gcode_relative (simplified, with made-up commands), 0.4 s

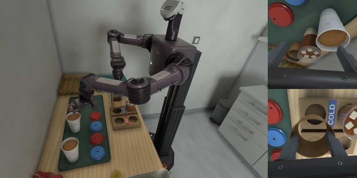R 376 -28 181, 1 0 -100, -100 -9 -1, 55. L 613 61 191, 22 -35 -91, 84 54 -1, 100. Base. Camera 515 817 838, -25 -80 -55, -97 24 9

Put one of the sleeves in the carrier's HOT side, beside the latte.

T1 G91 G1 X-78.3 Y65.5 Z30.1 A0.0 B0.0 C0.0 S56.3
T2 G91 G1 X46.7 Y13.8 Z-20.9 A-0.5 B-0.3 C2.3 S100.3
